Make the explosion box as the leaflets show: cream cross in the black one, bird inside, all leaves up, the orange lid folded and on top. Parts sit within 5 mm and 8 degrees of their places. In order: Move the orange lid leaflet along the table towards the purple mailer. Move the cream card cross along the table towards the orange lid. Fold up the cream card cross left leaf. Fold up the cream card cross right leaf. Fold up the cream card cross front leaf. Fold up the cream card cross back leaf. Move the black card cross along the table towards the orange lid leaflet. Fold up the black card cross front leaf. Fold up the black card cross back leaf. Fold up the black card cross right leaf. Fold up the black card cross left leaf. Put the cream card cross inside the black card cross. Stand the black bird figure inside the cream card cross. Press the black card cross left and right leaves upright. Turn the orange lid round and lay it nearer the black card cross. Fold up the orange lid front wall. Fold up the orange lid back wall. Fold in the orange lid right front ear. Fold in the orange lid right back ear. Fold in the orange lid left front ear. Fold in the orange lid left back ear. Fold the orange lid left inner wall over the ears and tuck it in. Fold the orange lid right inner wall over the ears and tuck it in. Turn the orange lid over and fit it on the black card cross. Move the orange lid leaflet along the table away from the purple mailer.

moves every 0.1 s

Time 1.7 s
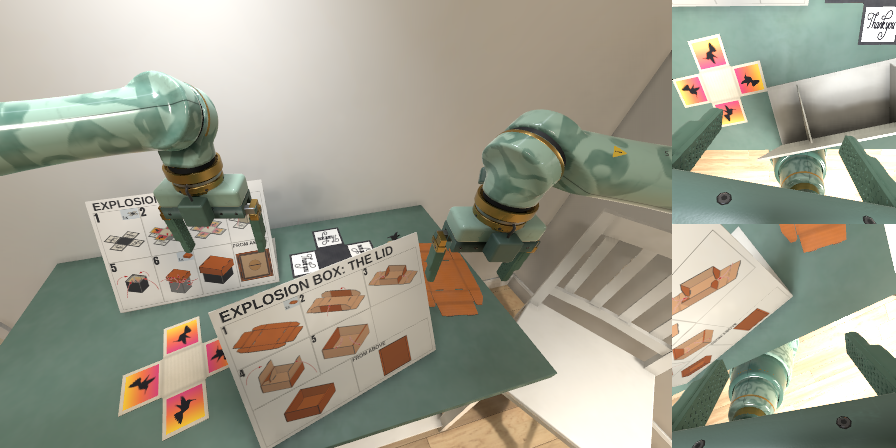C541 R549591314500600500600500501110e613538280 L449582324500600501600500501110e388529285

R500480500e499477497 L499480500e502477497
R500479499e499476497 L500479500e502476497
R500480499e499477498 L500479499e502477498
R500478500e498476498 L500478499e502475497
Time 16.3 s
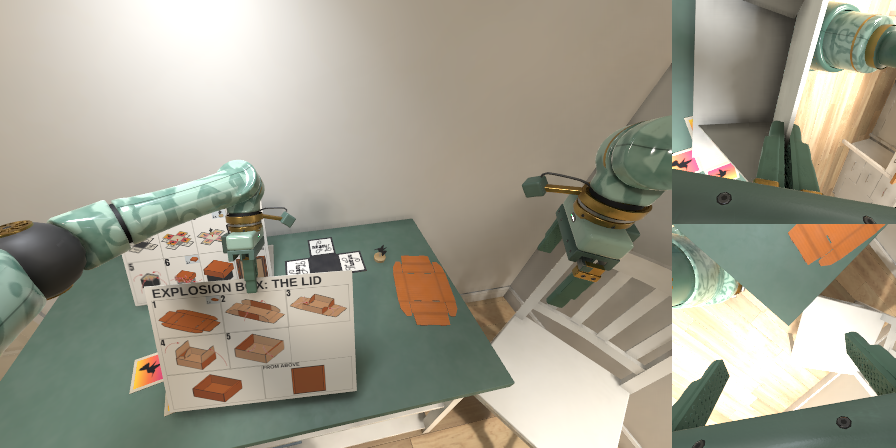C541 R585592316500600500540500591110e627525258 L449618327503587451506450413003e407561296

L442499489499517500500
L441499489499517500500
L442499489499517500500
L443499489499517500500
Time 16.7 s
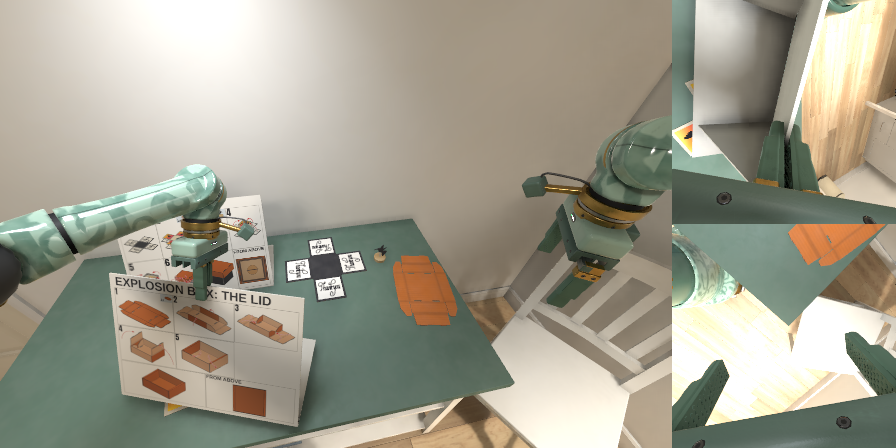C541 R585592316500600500540500591110e627525258 L425618322491587451484451414003e394560290

L442499489499517500500
L443499489499517500500e472494478
L442499489499517500500e473496476
L443498490499517500500e475497475
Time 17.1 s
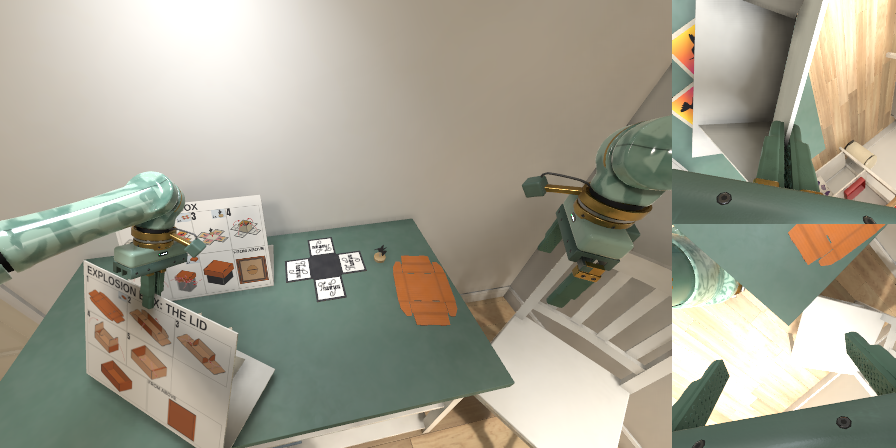C541 R585592316500600500540500591110e627525258 L401618318479587455463451421003e382558280

L443499490499516500500
L443499490499516501500
L443499490499516501500
L444499490499517500500
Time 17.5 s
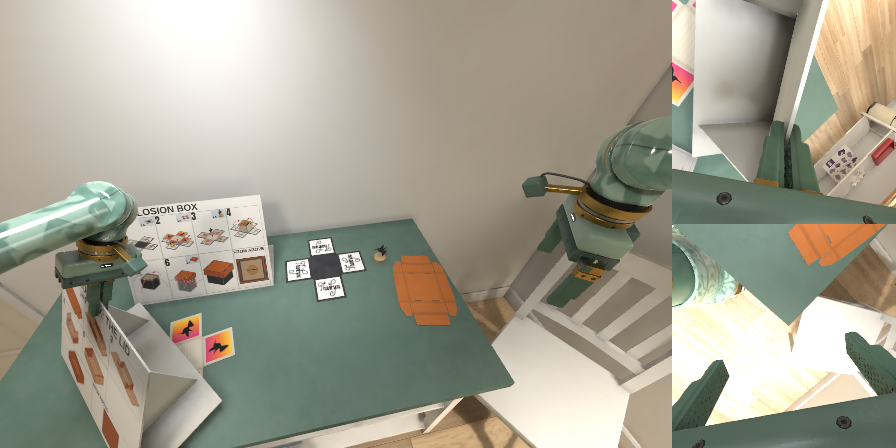C541 R585592316500600500540500591110e627525258 L377618314469587462444451433003e372559269

L443499490499517500500
L444499490499516501500
L444499491499516501500
L443499491500516500500
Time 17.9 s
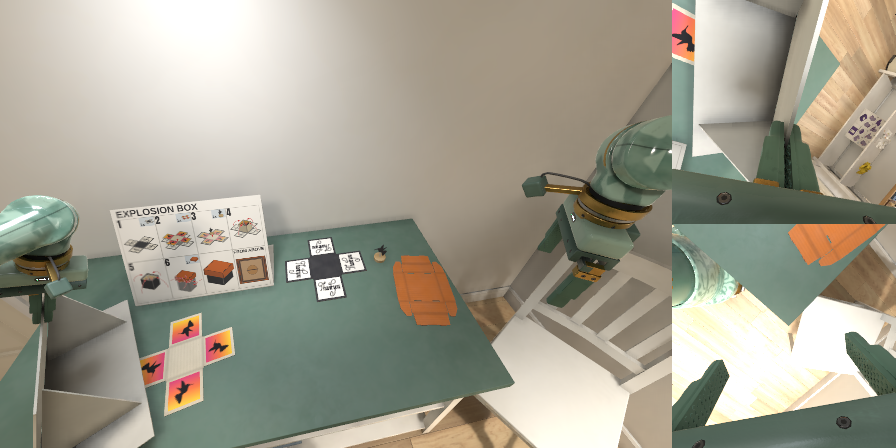C541 R585592316500600500540500591110e627525258 L353618310460587471429451449003e366560257

L444499490500516500500
L444499490499516501500
L444499490499517501500
L444499491500517501500
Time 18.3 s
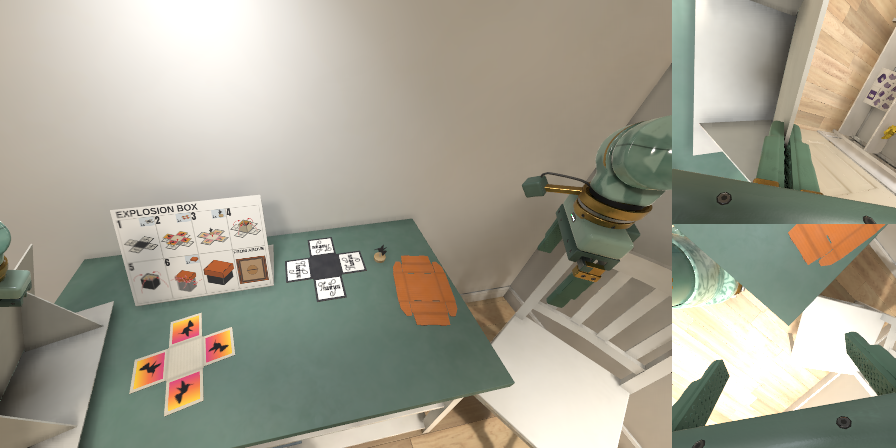C541 R585592316500600500540500591110e627525258 L329618306455587482418451469003e362556246

L446500492500516501500
L456507493500512501500
L468515494500509501500
L483516497499505501500
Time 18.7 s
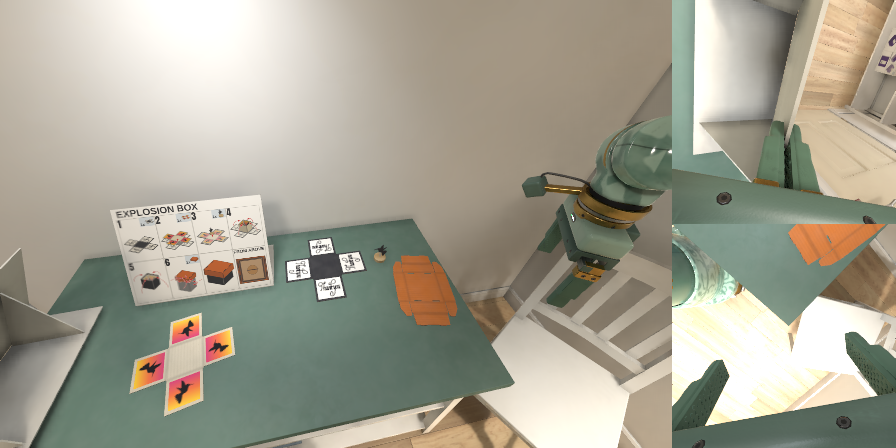C541 R585592316500600500540500591110e627525258 L312622303452587491415451484003e360555242

L495512499499501501500
hold
L501503499
hold
hold
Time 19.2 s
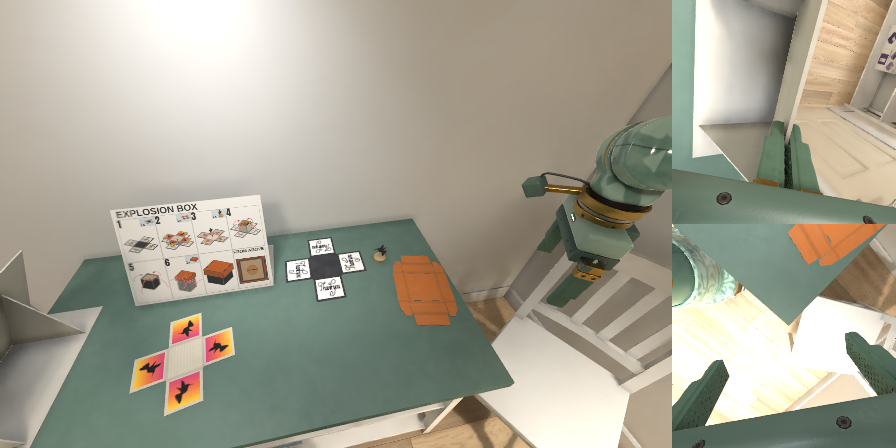C541 R585592316500600500540500591110e627525258 L312624304451587491415450483003e360556243

L500502500499500500533
hold
hold
hold
hold
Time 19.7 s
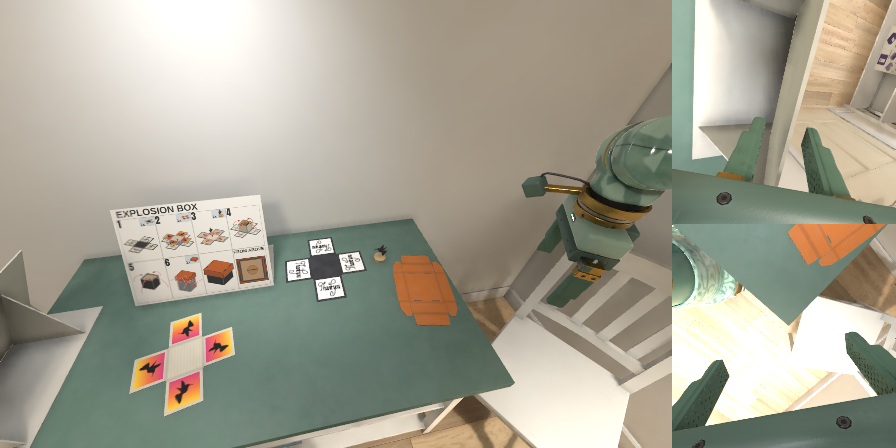C541 R585592316500600500540500591110e627525258 L312625304451586490415450483036e361557243

hold
L506489501
L515471503
L519455503
